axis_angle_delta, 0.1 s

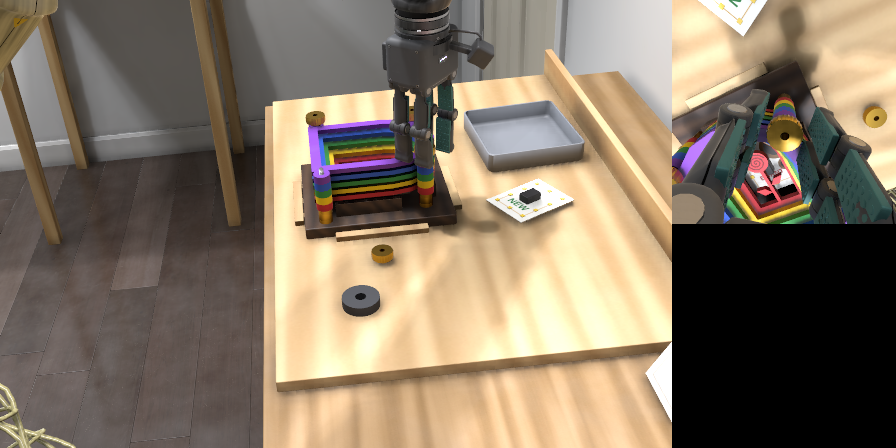R 759 -268 121, -1 0 -100, -89 -45 1, 36. Camera 277 -1131 640, 32 78 -54, 90 -42 -8

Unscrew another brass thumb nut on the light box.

position: -0.1 0.0 0.1; rotation: -0.02 -0.01 -1.00 29.0
